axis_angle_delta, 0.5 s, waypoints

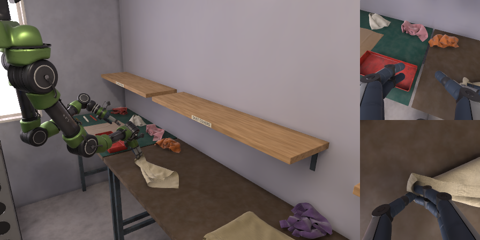R 610 105 839, 34 2 -94, 6 -100 0, 0, tips 0 -15 143, 12 -4 145, -12 -4 143. L 557 323 1002, 69 17 -71, 23 -97 0, 60, tips 0 39 145, 12 -39 147, -12 -38 147. Base. Camera -34 -1310 1607, 52 78 -33, 83 -56 0

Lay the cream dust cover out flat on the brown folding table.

right position: -0.2 3.0 -1.3; rotation: 0.09 0.99 0.14 1.0; gripper: 0.1; thumb: 0.0 1.7 -0.8; index: 0.0 -1.4 -0.8; middle: 0.0 -1.1 -0.6
left position: 0.0 0.0 0.0; rotation: 0.96 0.01 -0.27 0.1; gripper: 6.0; thumb: 0.0 0.1 0.0; index: 0.0 0.0 0.0; middle: 0.0 0.1 0.0
base: 0.0 0.0 0.0
